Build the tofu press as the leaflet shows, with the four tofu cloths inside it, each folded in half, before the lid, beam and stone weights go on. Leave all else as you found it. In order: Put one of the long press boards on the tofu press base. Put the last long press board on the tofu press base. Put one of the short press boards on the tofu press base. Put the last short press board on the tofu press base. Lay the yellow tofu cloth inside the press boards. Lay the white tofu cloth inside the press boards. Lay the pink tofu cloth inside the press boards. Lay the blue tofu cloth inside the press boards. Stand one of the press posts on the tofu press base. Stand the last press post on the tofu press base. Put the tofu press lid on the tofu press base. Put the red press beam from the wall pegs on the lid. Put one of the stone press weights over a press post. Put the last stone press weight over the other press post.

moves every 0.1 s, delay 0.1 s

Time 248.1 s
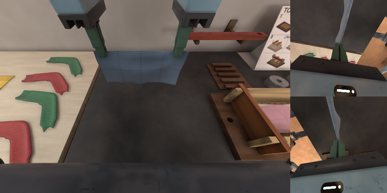C555 R521541310500600498499502600003e591509286 L471541312501600500499500400002e403510284 E500555

B498492500
B498490500
B498487500
B497485500
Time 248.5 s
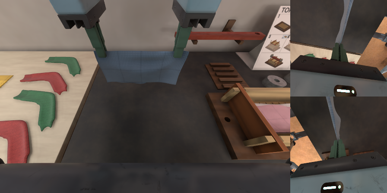C555 R521541310500600498499502600003e591509287 L471540312501600500499500400002e403510284 E500555

B497483500
B496480500
B496478500
B496476500
